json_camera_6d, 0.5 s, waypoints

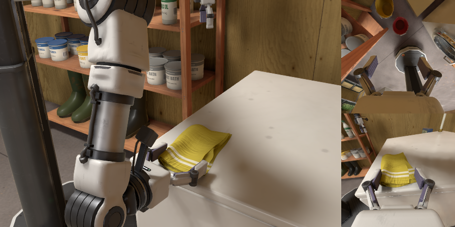R 22 84 690, 59 -27 76, 80 32 -51, 80. L 139 -344 1427, 4 89 45, 16 44 -89, 96. Camera 1252, -4 -89 -44
{"right": {"position": [0.022, 0.084, 0.690], "rotation": [0.101, -0.909, -0.405, 0.800, 0.316, -0.510], "gripper": 0.080}, "left": {"position": [0.139, -0.344, 1.427], "rotation": [0.987, -0.105, 0.124, 0.158, 0.435, -0.886], "gripper": 0.096}}

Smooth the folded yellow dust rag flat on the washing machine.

{"right": {"position": [0.024, 0.088, 0.686], "rotation": [0.117, -0.905, -0.409, 0.800, 0.330, -0.501], "gripper": 0.072}, "left": {"position": [0.140, -0.345, 1.426], "rotation": [0.987, -0.106, 0.123, 0.157, 0.435, -0.887], "gripper": 0.096}}
